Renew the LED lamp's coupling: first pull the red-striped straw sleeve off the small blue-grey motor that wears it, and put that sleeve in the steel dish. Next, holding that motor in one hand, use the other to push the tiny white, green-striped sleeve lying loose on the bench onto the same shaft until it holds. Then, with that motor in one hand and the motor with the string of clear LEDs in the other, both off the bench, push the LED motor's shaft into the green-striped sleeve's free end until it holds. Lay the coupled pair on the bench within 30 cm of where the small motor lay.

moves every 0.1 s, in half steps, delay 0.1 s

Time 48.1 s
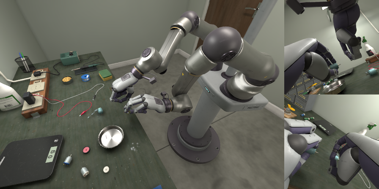C543 R474609352482597487409478464000t516542613i523555614m506532579r489528571 L486606339412545485542588521015t517465637i524433638m506433638r489472570

R511500479498502499500
R512500477
R508502480
R506502485500502500500
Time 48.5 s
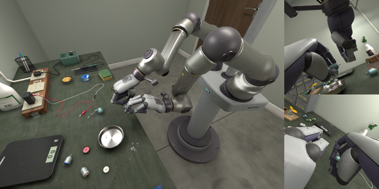C543 R477609348482597486409478465000t516542613i523555614m506532579r489528571 L486606339412545485542588521015t517465637i524433638m506433638r489472570

R505500491
R502498496
hold
hold
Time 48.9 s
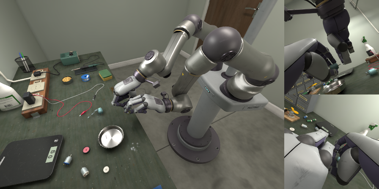C543 R477609346482597486409478466000t516542613i523555614m505532579r489528571 L486606339412545485542588521015t517465637i524433638m506433638r489472570

R503498499
R505496498t503512492i499490493
R506496497t503511493i499491494
R504498497t503510493
Rt502510494i499492494
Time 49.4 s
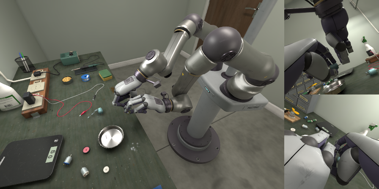C543 R478609345482597486409478466000t517542613i523555614m506532579r489528571 L486606339412545485542588521015t517465637i524433638m506433638r489472570

hold
Rt502509494
Ri499493494
hold
R501498498
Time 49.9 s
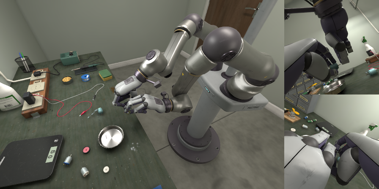C543 R479609345482597486409478466000t517542613i523555614m505532579r489528571 L486606339412545485542588521015t517465637i524433638m505433638r489472570

R502498496i500493495
R503500495
hold
R501500498
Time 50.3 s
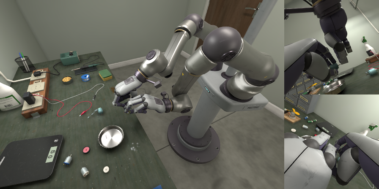C543 R479608345482597486409478466000t517542613i523555614m506532579r489528571 L486606339412545485542588521015t517465637i524433638m506433638r489472570

hold
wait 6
R501498498
hold
R502500501
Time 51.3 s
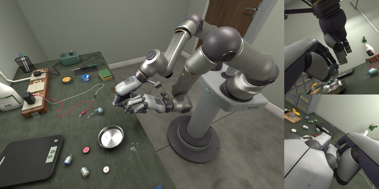C543 R479608344482597486409478466000t517542613i523555614m506532579r489528571 L486606339412545485542588521015t517465637i524433638m506433638r489472570

L500500500
R500502500498500499500
hold
R498502499
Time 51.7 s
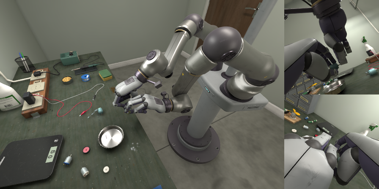C543 R479609344482597485409478466000t517542613i523555614m505532579r489528571 L486606339412545485542588521015t517465637i524433638m505433638r489472570

R498500499
R498498499
hold
R502498501
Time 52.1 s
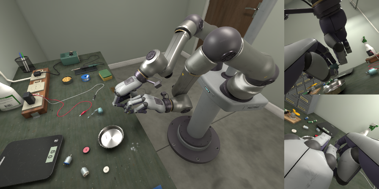C543 R479608344482597485409478466000t517542613i523555614m505532579r489528571 L486605339412545485542588521015t517465637i524433638m506433638r489472570

hold
hold
R501500498
R502500496
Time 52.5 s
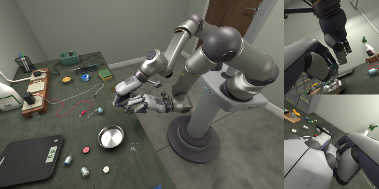C543 R479608344482597485409478466000t517542613i523555614m506532579r489528571 L486605339412545485542588521015t517465637i524433638m505433638r489472570

R502500496
hold
R501500498
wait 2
R503500495t502510493i500492494
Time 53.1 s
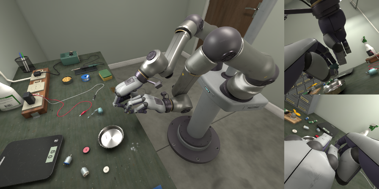C543 R479608344482597485409478466000t517542613i523555614m506532579r489528571 L486605339412545485542588521015t517465637i524433638m505433638r489472570

R505500491t502512492i499490493
R506500488t502513492
R506500489i499490492 Lt501482494m500509496
R505500491 Lt502479493i499511496m500510495
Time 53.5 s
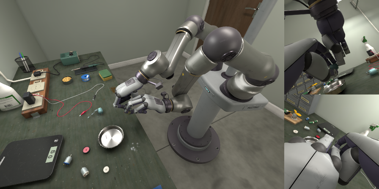C543 R480608342482597485409478466000t516542613i523555615m505532579r489528571 L486605338412545484542588521015t516465637i524433638m505433638r489472570

Lt502477492i499513495m500511495
Lt503475491m500512494
hold
R503500495
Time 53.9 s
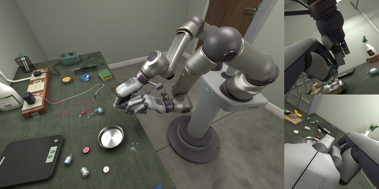C543 R480608342482597485409478466000t516542613i523555615m506532579r489528571 L486605338412545484542588521015t516464637i524433637m505433637r489472570

R506500492
R508500488
hold
hold
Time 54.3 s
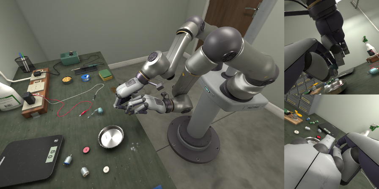C543 R481609341482597485408478466000t516542613i523555615m506532579r489528571 L486605338412545484542588522015t516465637i524434637m505433637r489472570

hold
R504500497
R501500503
R498500508
R495500509
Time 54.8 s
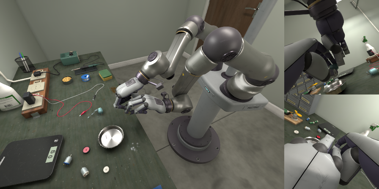C543 R480608342482597485409478466000t516542613i523555615m506532579r489528571 L486606338412545484542588522015t516465637i524434637m506433637r489472570

R494500511t503511492i499491492
R494500511 Lt503482495i500509497m500508497
R495500509 Lt502483495
Lt502480493i499510496m500509496
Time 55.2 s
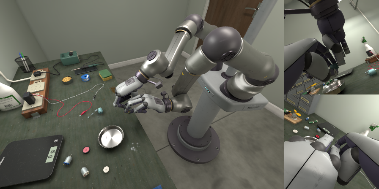C543 R480608343482597485409478466000t517542613i523555614m506532579r489528571 L486606339412545485542588521015t517465637i524433637m506433638r489472570

Lt501477492i499512496m500510495
Lt502475491i499513495m500511494
Rt502509495i500493495
R500500500t501503498i500498498
R501500498t500499500i500501500 Lt501475491m500511495
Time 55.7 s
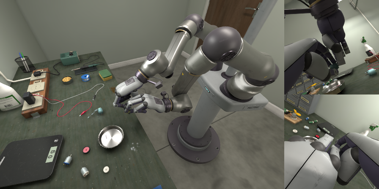C543 R480608344482597485409478466000t517542613i523555614m505532579r489528571 L486606339412545485542588521015t518465637i524433637m506433637r489472570

R499502497t500498500
Rt500497501i500502500 Lt501478492i499512496m500509496
Rt500497500i500503500 Lt501483495i500509497m500507497
Rt500494501i501508500m500500503r500500503
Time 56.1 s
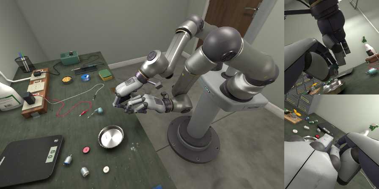C543 R480609343482597485409478466000t517540613i524556614m505532579r489528571 L486606339412545485542588521015t517465637i524433637m506433637r489472570

R495500509t500491500i501513500m500502510r500501509
R492500520t500487501i501516500m500502510r500501512
R486500531t500491501i501513500m500503510r500502512
R481498537t500495500m500503509r500502508
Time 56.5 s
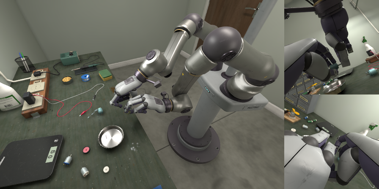C543 R478609346482597485409478466007t517529614i525572614m505534588r489529581 L486605339412545485542588521015t517465637i524433637m506433637r489472570

R482500536m500502508r500501505
R484500530m500501506
R492502516
R497500505m500500502r500500501
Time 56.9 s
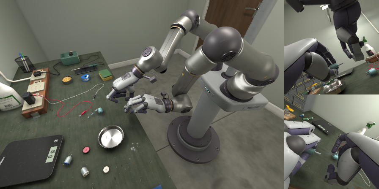C543 R475609353482597485409478466014t517526614i525577614m505536597r489530587 L486605339412545485542588521015t517465637i524433637m506433637r489472570

hold
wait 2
Rt501498505i500504508
Rt504489516i501515520
Rt500476522i502529523
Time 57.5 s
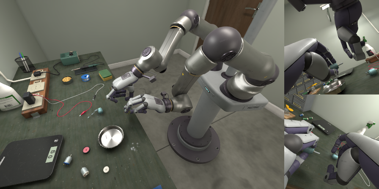C543 R475609353482597485409478466016t518525617i526579619m505536598r489530588 L486605339412545485542588521015t517465637i524433637m506433637r489472570

Rt496468516i502531514
Rt496473506i502519504
Rt501484500i501509499
Rt501493499i501504499
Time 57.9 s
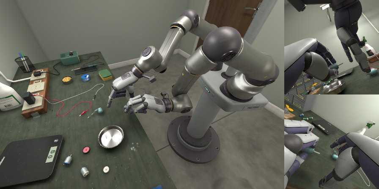C543 R475609353482597485409478466065t516492636i528611638m506536598r489530588 L486606339412545485542588521015t517465637i524433637m505433637r489472570

hold
Rt499506501i500495501
R492504503501500503500t499512501i499489501
R482508509501502507500t500512501i499486501
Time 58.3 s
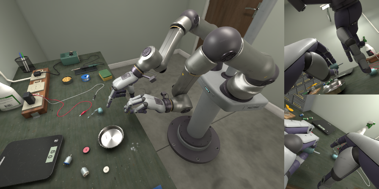C543 R474609353482597485409478466066t517491637i528611638m505536598r489530588 L486605339412545485542588521015t517465637i524433637m506433637r489472570

R469514516498502512500t500512500i499489500
R461518518494502515500t500511500i499490500
R453522521494500517500t500511500i499490500
R448522523490500520500t500512500i499490500
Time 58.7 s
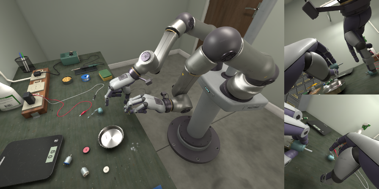C543 R467612356473595484411469468043t517506637i527596639m506536598r489530588 L486605339412545485542588521015t517465637i524433637m506433637r489472570

R450522523488498519500t500511500i499490500
R458520521490496515500t500510500i499489500
R468514515494498512500t500509500i500495500
R480510508495498509500t500502500i500493500
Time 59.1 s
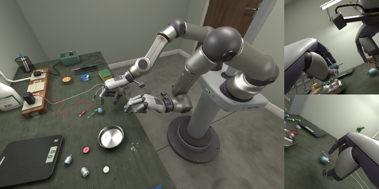C543 R457616361461589477416456469024t517519637i525583639m505536598r489530588 L486605339412545485542588521015t517465637i524433637m506433637r489472570

R491502504t500502500
R496500503i500496499
Rt500509499i499491498m500499498r500500498
Rt500502500i500500499m500501500r500501500
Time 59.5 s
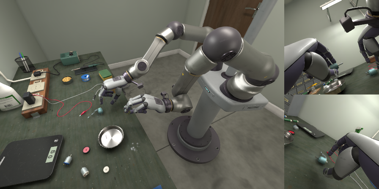C543 R455616362459588476417453469018t517522637i525577638m506536598r489530588 L486605339412545485542588521015t517465637i524433637m505433637r489472570

Ri500502500 L501500498
R494500495m500501501r500500501 L504500488
R487500486500502500500 L507500477
R478500477500504500500 L512500463t500482494
